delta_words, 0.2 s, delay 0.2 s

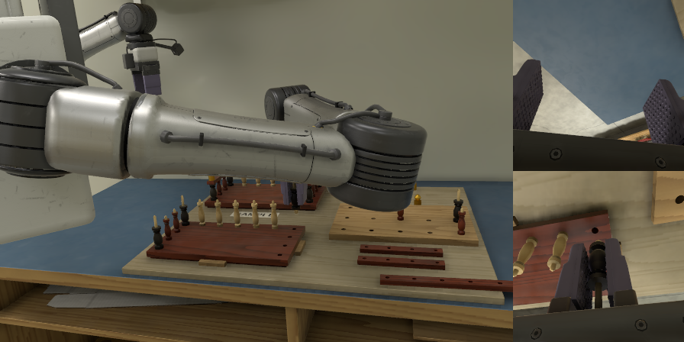R 50 284 837, 0 100 0, 95 0 -30, 16. L -286 86 1184, 0 100 0, 46 0 -89, 94. Base. Camera 379, -2 26 96, 100 8 0

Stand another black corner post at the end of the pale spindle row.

R left 6 down 18 near 2 tipaway 0 close 16 L right 0 B500500500
